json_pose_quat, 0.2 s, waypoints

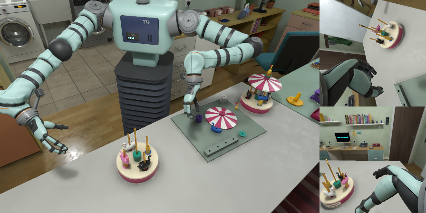R 645 -121 200, -35 62 -70, 88 47 -2, 81, tips 13 -10 103, 18 89 104, 3 90 105. L 422 311 198, 13 44 -89, -92 38 6, 33, tips 12 -17 105, 20 -62 105, 5 -62 105. Base. Camera 1002 263 711, -75 -12 -65, -18 98 2
{"right": {"position": [0.645, -0.121, 0.200], "rotation": [0.336, -0.476, -0.790, -0.192], "gripper": 0.081, "thumb": [0.013, -0.010, 0.103], "index": [0.018, 0.089, 0.104], "middle": [0.003, 0.090, 0.105]}, "left": {"position": [0.422, 0.311, 0.198], "rotation": [0.181, -0.534, 0.812, 0.154], "gripper": 0.033, "thumb": [0.012, -0.017, 0.105], "index": [0.020, -0.062, 0.105], "middle": [0.005, -0.062, 0.105]}, "base": [0.000, 0.000, 0.000]}

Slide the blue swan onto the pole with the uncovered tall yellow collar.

{"right": {"position": [0.645, -0.120, 0.200]}, "left": {"position": [0.399, 0.340, 0.161], "rotation": [0.184, -0.551, 0.801, 0.145], "index": [0.020, -0.061, 0.105]}}
